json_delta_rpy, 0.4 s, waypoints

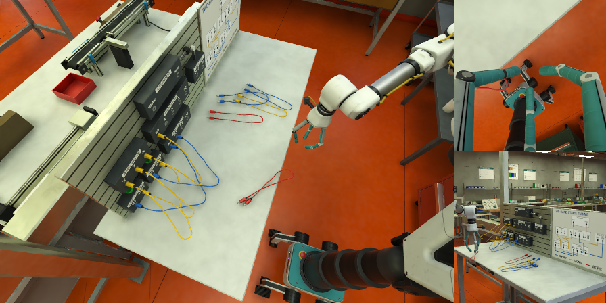R 318 -380 105, 6 2 -100, -95 -31 -6, 35, tips 0 -25 199, 20 12 199, -21 12 199. Base. Camera 474 195 899, 14 -47 -87, -95 -32 2

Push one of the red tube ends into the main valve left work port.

{"arm": {"position": {"x": 0.5, "y": -6.6, "z": -2.8}, "rotation": {"roll": 0.5, "pitch": 0.1, "yaw": 0.0}, "thumb": {"thumb_x": 0.0, "thumb_y": -0.3, "thumb_z": 0.9}, "index": {"index_x": -0.2, "index_y": -0.1, "index_z": -0.4}, "middle": {"middle_x": -0.1, "middle_y": 0.0, "middle_z": 0.0}}, "base": {"forward": -4.6, "left": -97.3, "turn_left": 0.0}}
